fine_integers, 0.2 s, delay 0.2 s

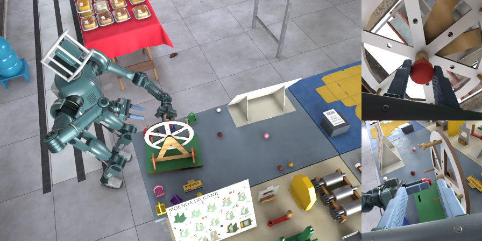R 494 -185 382, 89 16 -42, 17 -98 0, 46. L 614 -157 249, 29 -96 -1, 78 24 -58, 32. Base. Camera 1007 -1119 1631, -19 58 -79, 98 20 -9
49435,-18461,38185,-25633,-2255,-16317,4562,61400,-15692,24913,5773,16949,-14363,3233,0,0,0

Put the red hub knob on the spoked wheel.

49444,-18474,38174,-25631,-2255,-16316,4562,61764,-16734,24987,5830,17064,-14280,38,3,10,1
